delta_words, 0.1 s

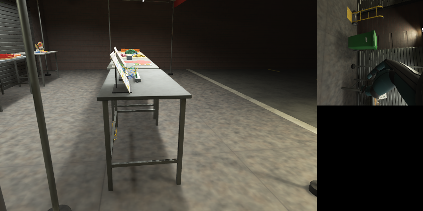R -1172 179 831, -46 79 40, -78 -15 -60, 14, tips 12 21 104, 12 57 105, 6 36 62. Base. Camera 1203, 1 31 95, 100 -2 0

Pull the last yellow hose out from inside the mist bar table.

R right 0 open 1t501500500i500500500m500500500 B542500460
